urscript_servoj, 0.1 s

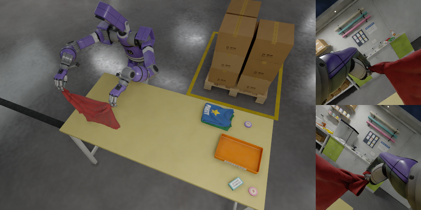R joints 116 34 -67 77 46 -55 38, 744 -149 378, 49 7 -87, 86 13 50, 0, tips 18 45 122, 21 59 126, 4 54 124, -12 50 122. L joints 99 34 -30 74 43 -64 10, 740 261 379, 49 -7 -87, -86 11 -50, 1, tips 15 -44 122, 22 -61 126, 4 -59 126, -12 -52 122. Torso joints 420. Base. Camera 1356 882 1432, -54 -26 -80, -37 93 -5
servoj([2.0263, 0.6002, -1.1643, 1.3459, 0.8116, -0.9676, 0.6559]) # right
rq_move(255) # right
set_thumb([0.018, 0.045, 0.122]) # right
set_index([0.021, 0.059, 0.126]) # right
set_middle([0.004, 0.054, 0.124]) # right
set_ring([-0.012, 0.050, 0.122]) # right
servoj([1.7282, 0.5880, -0.5238, 1.2971, 0.7440, -1.1183, 0.1716]) # left
rq_move(252) # left
set_thumb([0.015, -0.044, 0.122]) # left
set_index([0.022, -0.061, 0.126]) # left
set_middle([0.004, -0.059, 0.126]) # left
set_ring([-0.012, -0.052, 0.122]) # left
set_torso([0.420])
set_base([0.000, 0.000, 0.0000])

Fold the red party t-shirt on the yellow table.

servoj([1.9750, 0.6673, -1.1631, 1.4915, 0.7608, -0.9951, 0.7388]) # right
set_thumb([0.019, 0.068, 0.110]) # right
set_index([0.020, 0.038, 0.117]) # right
set_middle([0.005, 0.048, 0.121]) # right
servoj([1.6354, 0.6568, -0.5154, 1.4463, 0.7455, -1.1291, 0.2419]) # left
rq_move(255) # left
set_thumb([0.019, -0.069, 0.109]) # left
set_index([0.020, -0.039, 0.117]) # left
set_middle([0.004, -0.049, 0.121]) # left
